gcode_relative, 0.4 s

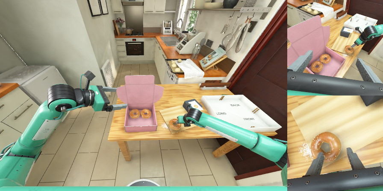R 549 -296 94, 37 -2 -93, -2 -100 1, 58. L 475 119 432, 53 -69 -49, -82 -55 -12, 110. Base. Head 0 42. Camera 138 0 749, 74 0 -67, 0 -100 0

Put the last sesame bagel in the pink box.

T1 G91 G1 X15.6 Y-2.4 Z-39.9
